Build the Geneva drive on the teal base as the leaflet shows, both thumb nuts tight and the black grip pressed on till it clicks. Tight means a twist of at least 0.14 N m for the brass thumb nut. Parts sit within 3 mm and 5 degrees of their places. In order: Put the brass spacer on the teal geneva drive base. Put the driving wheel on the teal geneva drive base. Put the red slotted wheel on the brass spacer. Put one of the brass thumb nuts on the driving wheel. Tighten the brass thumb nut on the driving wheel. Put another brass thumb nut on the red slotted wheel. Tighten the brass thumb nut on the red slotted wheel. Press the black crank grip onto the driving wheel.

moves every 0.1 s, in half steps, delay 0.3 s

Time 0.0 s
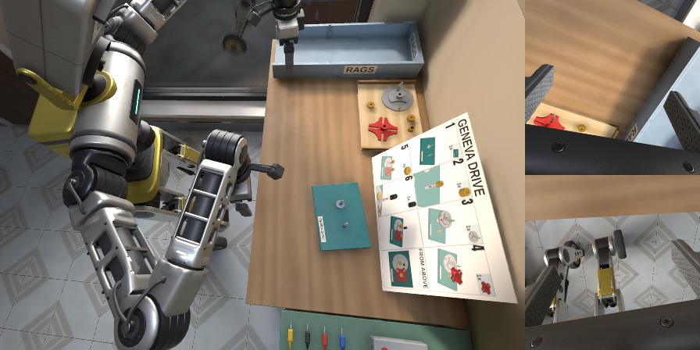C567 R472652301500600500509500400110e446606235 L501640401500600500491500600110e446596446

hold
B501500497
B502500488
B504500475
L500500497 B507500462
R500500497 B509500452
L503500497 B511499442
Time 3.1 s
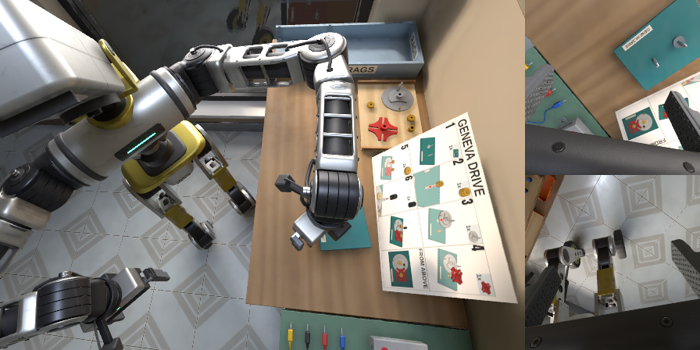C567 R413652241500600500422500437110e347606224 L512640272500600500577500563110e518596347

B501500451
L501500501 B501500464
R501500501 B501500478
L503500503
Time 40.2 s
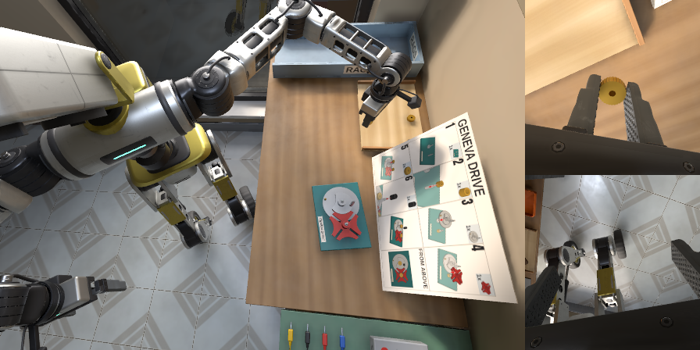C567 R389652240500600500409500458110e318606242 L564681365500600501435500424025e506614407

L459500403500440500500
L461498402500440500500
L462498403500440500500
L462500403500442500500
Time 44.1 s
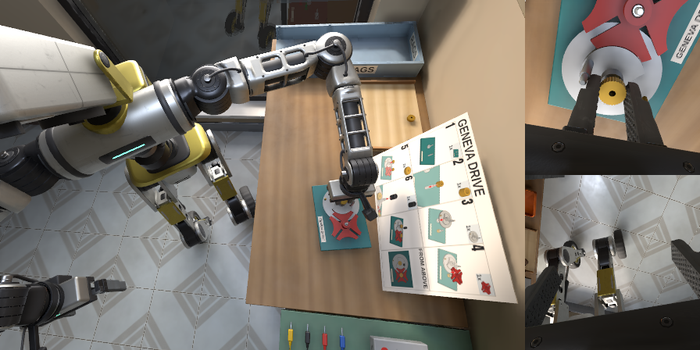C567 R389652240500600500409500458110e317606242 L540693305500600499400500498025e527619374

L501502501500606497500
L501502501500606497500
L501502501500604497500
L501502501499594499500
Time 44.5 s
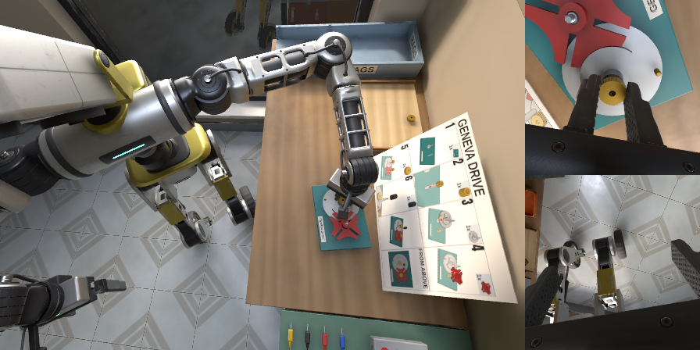C567 R389652240500600500409500458110e317606242 L540693305499600498427501569025e527619375

L501502501499578499500
L501502501500546500500
hold
hold
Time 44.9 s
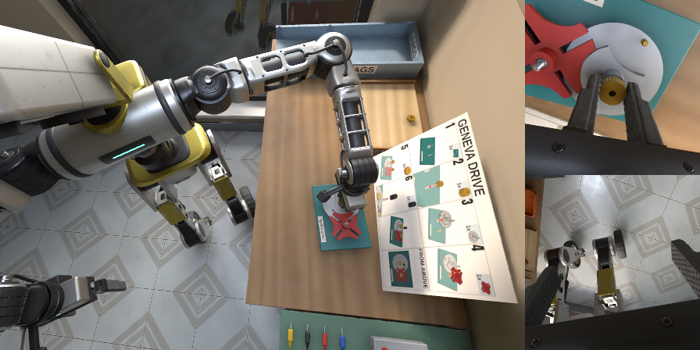C567 R389652240500600500409500458110e317606242 L539693305499600499491501600025e527619375

hold
L501502501500500500540
L501502501500500500540
L501502501500500500540
L501500499499500499518
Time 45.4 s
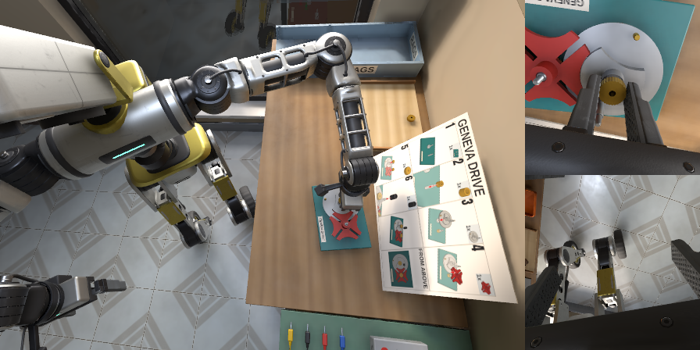C567 R389652240500600500409500458110e317606242 L539693305499600499505501600025e527619375

hold
hold
L500500500500482500500
L500500500501450501500
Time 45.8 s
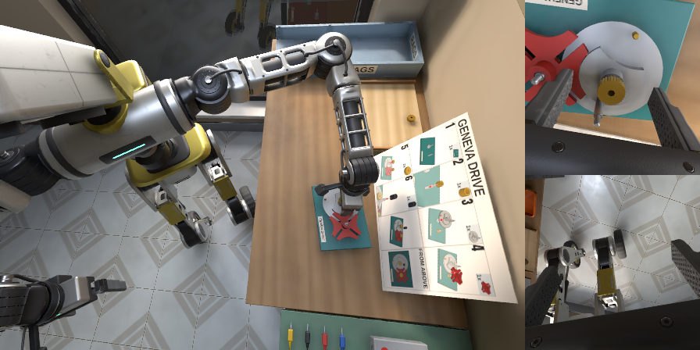C567 R389652240500600500409500458110e318606242 L540693306499600499505501600076e527619375

L500500500501424501500
L499500499500406500500
L500500500500396500500
L500498500500392500500
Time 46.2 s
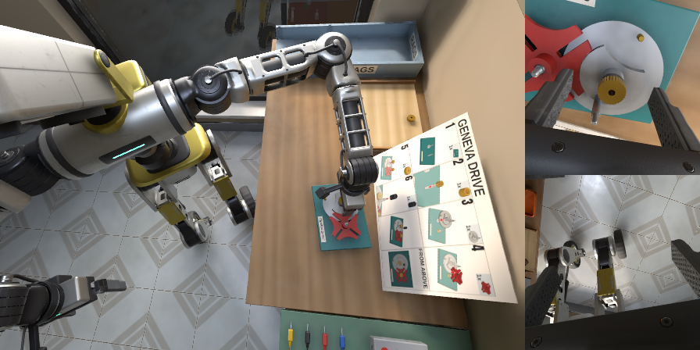C567 R389652240500600500409500458110e318606242 L540693306500600499488501599076e527619375

L500500500500392500500
L500500500499394501500
L500500500499394501500
L500498500501392501500
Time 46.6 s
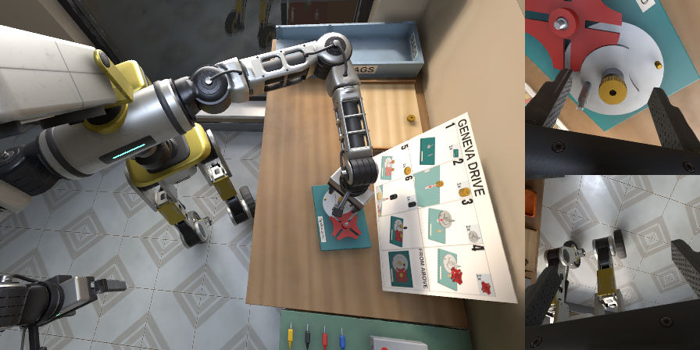C567 R389652240500600500409500458110e317606242 L540693305500600499424501565076e527620375

L500500500501394501500
L500500500500394500500
L500500500500392500500
L500500500500392500500
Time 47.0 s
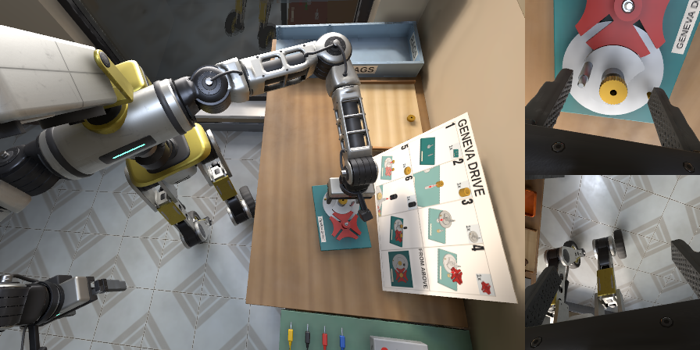C567 R389652240500600500409500458110e318606242 L540693305500600499400500491076e527620375

L500500500500394503500
L500500500500394503500
L500500500500392500500
L500498500500392500500
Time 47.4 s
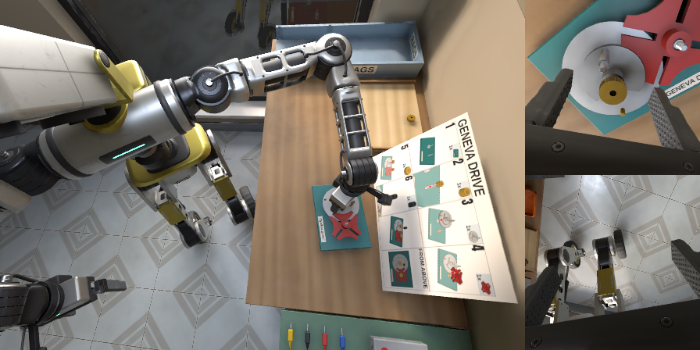C567 R389652240500600500409500458110e317606242 L540693305500600500437500422076e527620375

L500498500500400500500
L500500500501412501500
L500500500500438503500
L500500500499470501500
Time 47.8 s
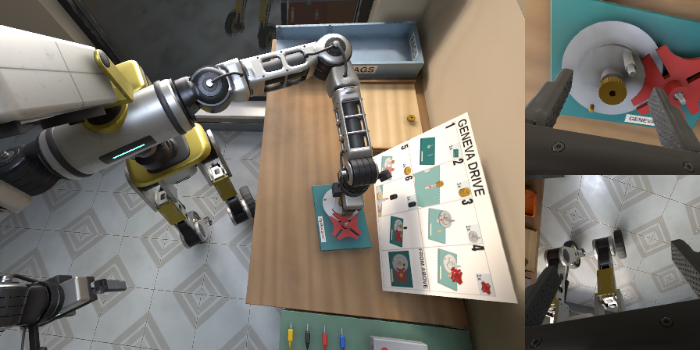C567 R389652240500600500409500458110e317606242 L540693305500600499512499401076e527620375

hold
hold
hold
L500500500500500500460
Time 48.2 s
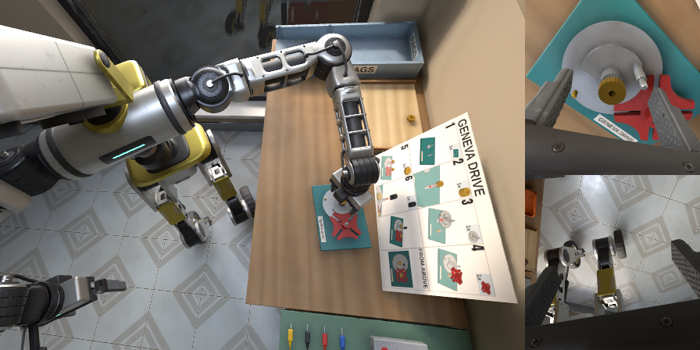C567 R389652240500600500409500458110e318606242 L540693305499600499555500417076e527620375

L500500500500500500460
L500500500500500500460
L500500500500500500463
hold
hold
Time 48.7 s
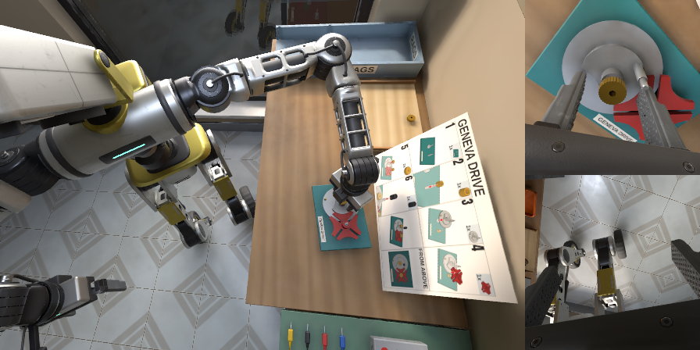C567 R389652240500600500409500458110e317606242 L540693305499600499555499417037e527620375

L500500500500518500500
L500500500500548500500
L500500500500576500500
L500500500500596500500
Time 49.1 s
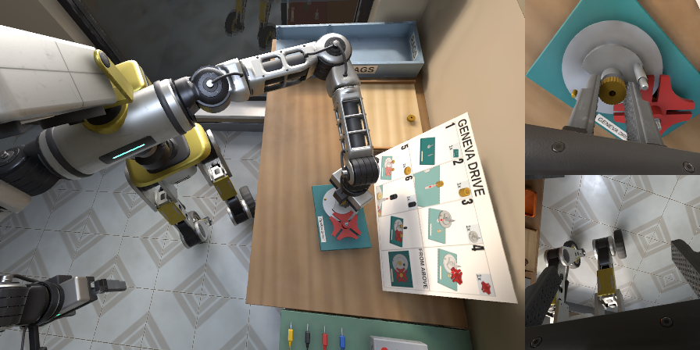C567 R389652240500600500409500458110e317606242 L540693305499600499555499417025e527620375

L500500500500604500500
L500500500500606500500
L500500500500608500500
L500500500500608500500
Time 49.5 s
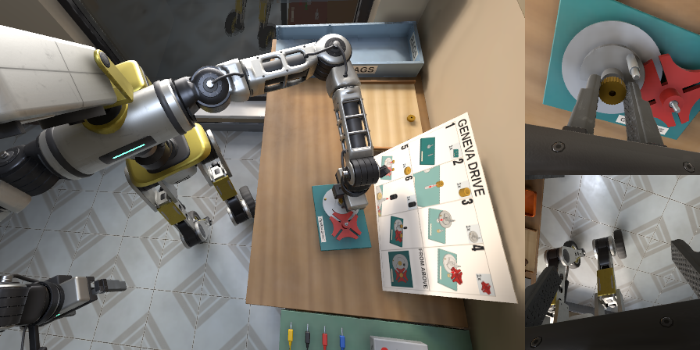C567 R389652240500600500409500458110e317606242 L540693305499600499507500400025e527620375

L500500500500606500500
L500500500500606500500
L500500500499608501500
L500500500499608501500
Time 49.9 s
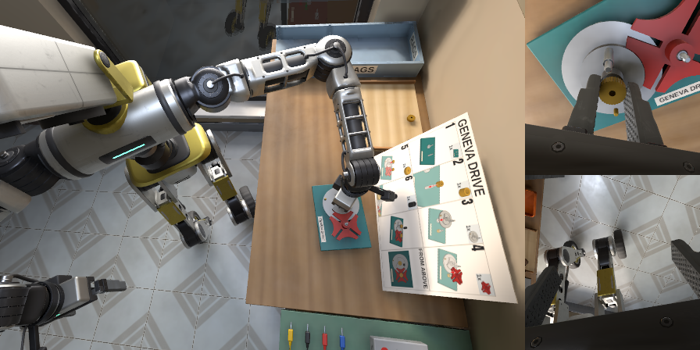C567 R389652240500600500409500458110e317606242 L540693305499600500434500425025e527621374

L500500500500608500500
L500500500500608500500
L500500500499606501500
L500500500499606501500
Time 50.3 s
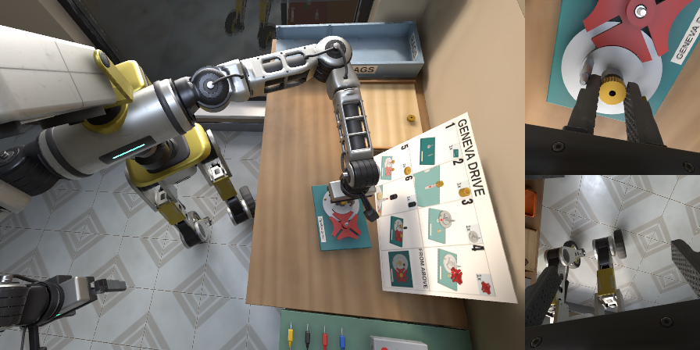C567 R389652240500600500409500458110e317606242 L540693305499600501400499495025e527621374

L501500501500608500500
L501500501500608500500
L501500501500600500500
L501500501500588500500
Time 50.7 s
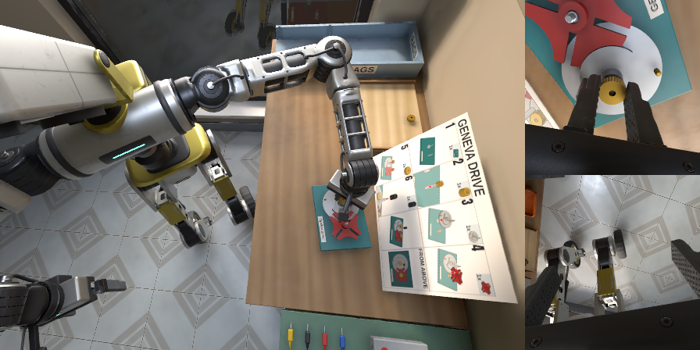C567 R389652240500600500409500458110e318606242 L540693305500600501426499568025e527621374

L500500500500564500500
L500500500500530500500
hold
hold
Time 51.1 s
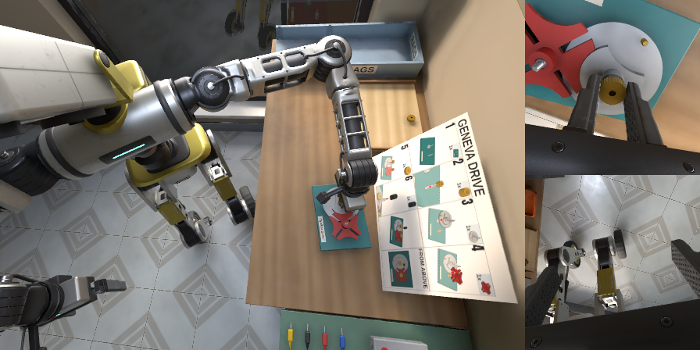C567 R389652240500600500409500458110e317606242 L539693305500600501491499600025e527621374

L500500500500500500540
L500500500500500500540
L500500500500500500540
L500500500500500500512
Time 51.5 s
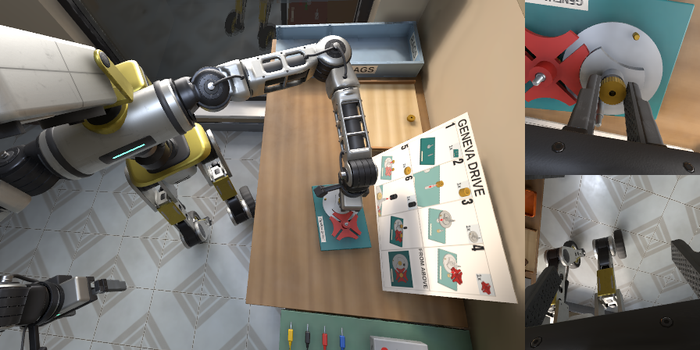C567 R389652240500600500409500458110e318606242 L539693305500600501505499600025e527621374

hold
hold
L500500500500494500500
L500500500500468500500
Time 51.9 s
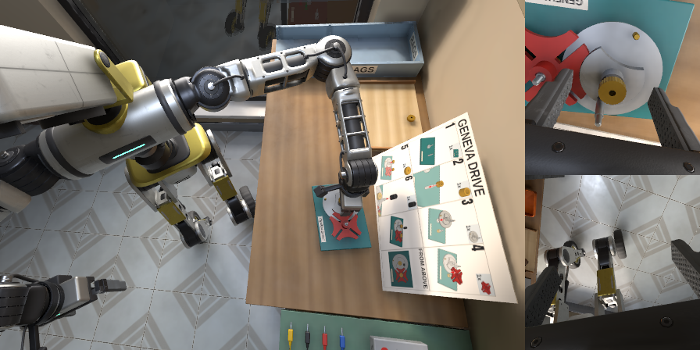C567 R389652240500600500409500458110e318606242 L540693305500600501505499600076e527621374

L500500500500438500500
L500500500500414500500
L500502500500400500500
L500502500500394500500
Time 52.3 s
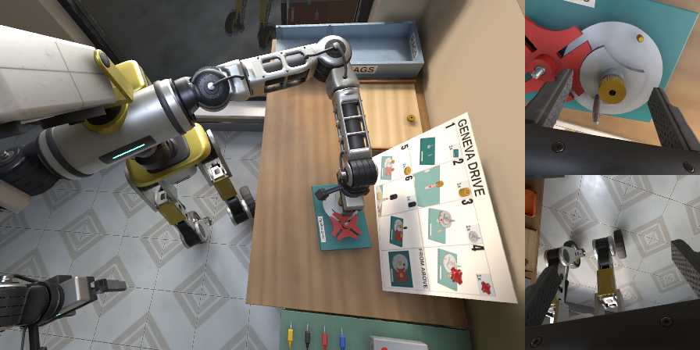C567 R389652240500600500409500458110e317606242 L540693305500600501488499599076e527621374

L499500499500392500500
L499498499500392500500
L500500500500394500500
L501500501501394499500
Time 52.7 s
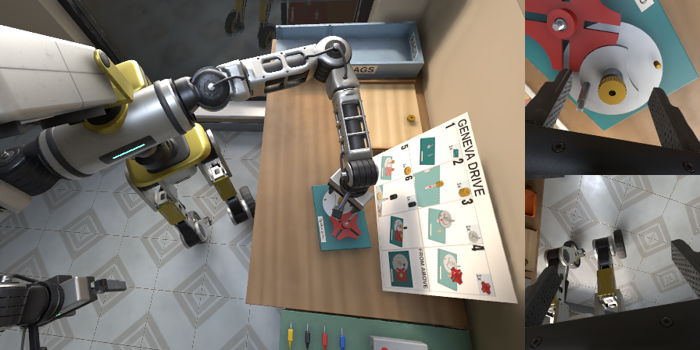C567 R389652240500600500409500458110e317606242 L540693305500600501424499565076e527622374

L500500500501394499500
L500500497500394500500
L500500500500392500500
L500500500500392500500
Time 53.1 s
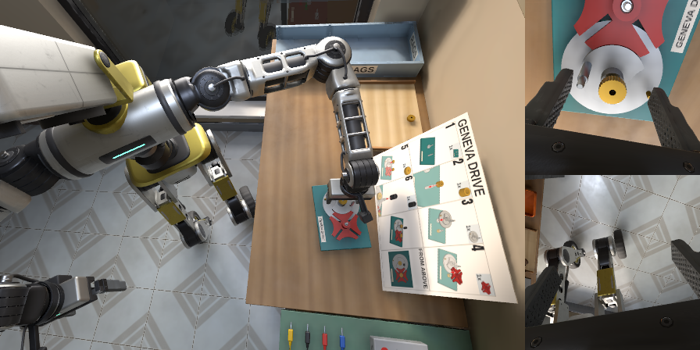C567 R389652240500600500409500458110e317606242 L540693305499600501400500492076e527622374

L500500500501394499500
L500500500501394499500
L500500500500394500500
L500500500499394499500
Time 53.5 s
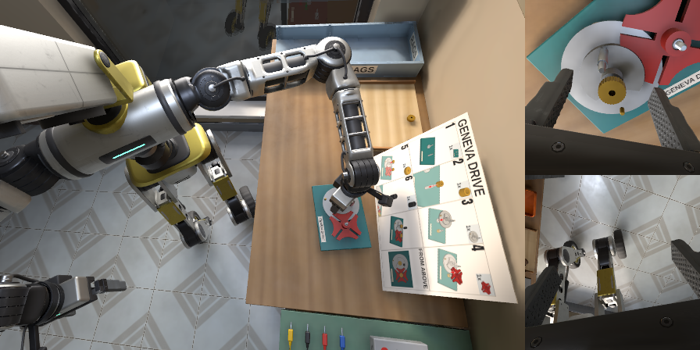C567 R389652240500600500409500458110e317606242 L540693305499600501437500423076e527622374

L500500500501394499500
L500500500501404499500
L500500500500422500500
L500500500500454500500
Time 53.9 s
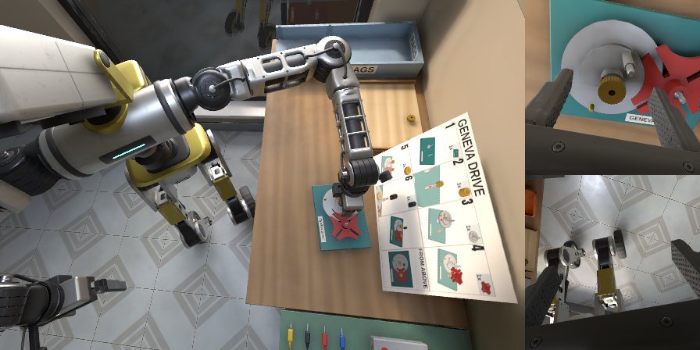C567 R389652240500600500409500458110e317606242 L540693305499600500510500401076e527622374

hold
L500500500
hold
L500500500500500500460
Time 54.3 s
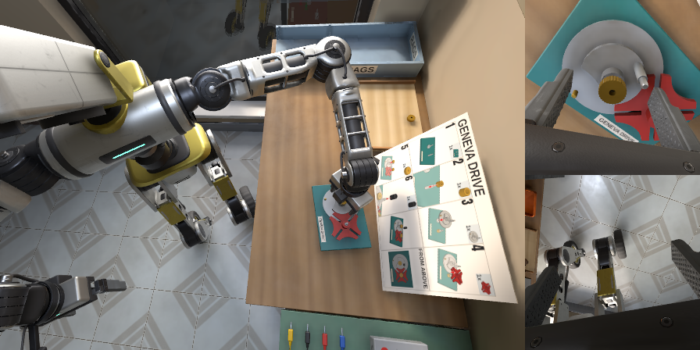C567 R389652240500600500409500458110e317606242 L540693305500600500555500416076e527622374

L501500501500500500460
L501500501500500500460
L501500501500500500460
L500500500500506500465
L500500500500532500500
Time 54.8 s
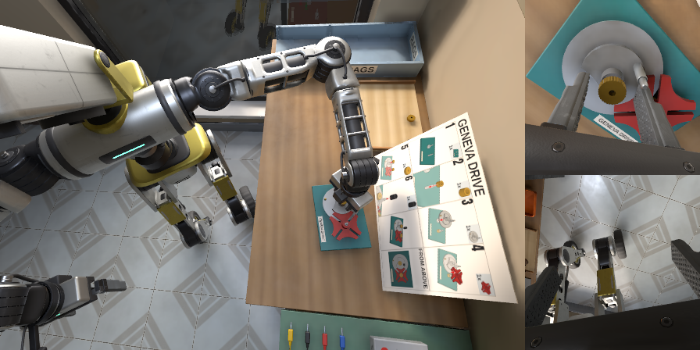C567 R389652240500600500409500458110e317606242 L540693305500600500555500416035e527622374

L500500500500564500500
L499500501499588499500
L499500501499600499500
L499500501500606500500
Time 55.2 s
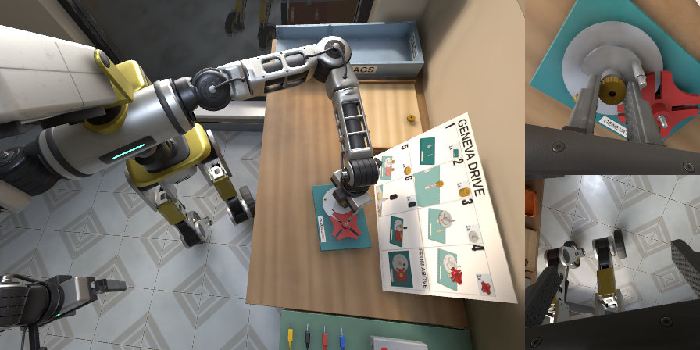C567 R389652240500600500409500458110e317606242 L540693305500600500540500408025e527622375

L499500501500606500500
L499500501500606500500
L500500503500608500500
L500500503500608500500
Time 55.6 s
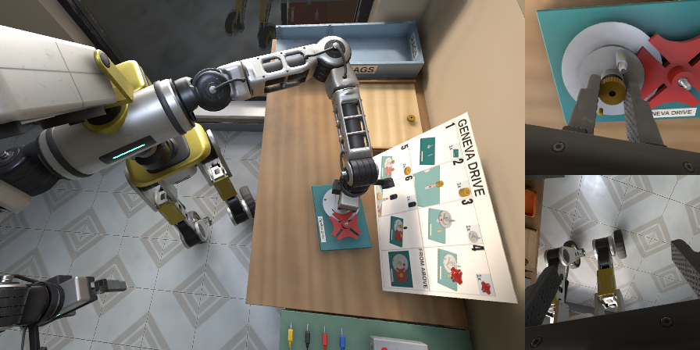C567 R389652240500600500409500458110e317606242 L540693305500600500467500405025e527622375

L500500503500606500500
L500500503500606500500
L500500503500608500500
L501500504500608500500
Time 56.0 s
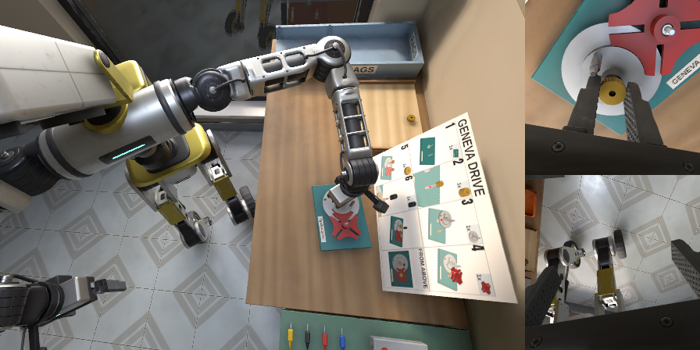C567 R389652240500600500409500458110e317606242 L540693305500600499410500457025e527622375

L501500504499606499500
L501500504499606499500
L503500503501608499500e503494497
L503500503501608499500
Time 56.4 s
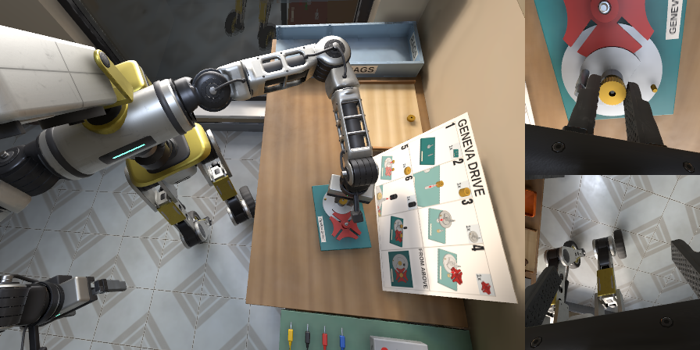C567 R389652240500600500409500458110e317606242 L540693305500600499406500535025e527622375

L503500503500604497500
L503500503499594499500
L503500503499578499500
L503500503500546500500
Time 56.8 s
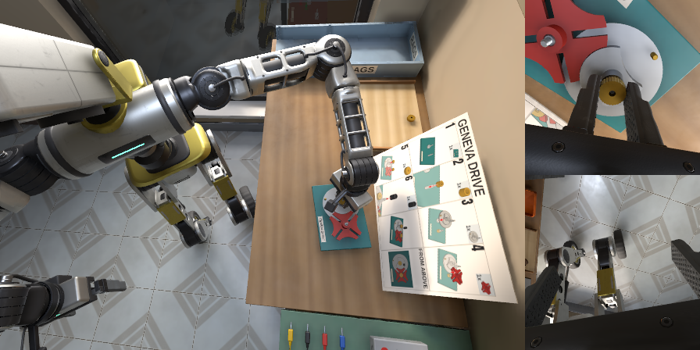C567 R389652240500600500409500458110e317606242 L539693305499600499460501591025e527621375

L503500503501516499500
hold
hold
L501500501500500500540
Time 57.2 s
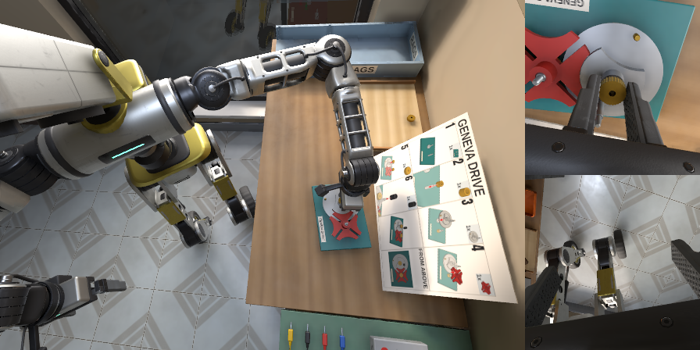C567 R389652240500600500409500458110e317606242 L539693305498600499505501600025e527621375

L501500501500500500540
L501500501500498500540
L501500501500498500518
hold
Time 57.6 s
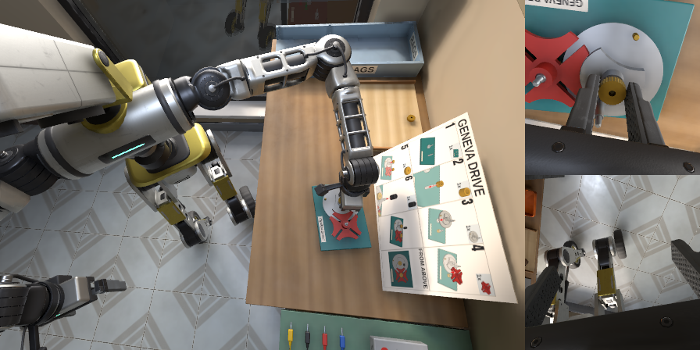C567 R389652240500600500409500458110e317606242 L540693306499600499506501600042e527621375

hold
L499500499500494500500
L499500499500468500500
L500500500500438500500
L501500499500414500500
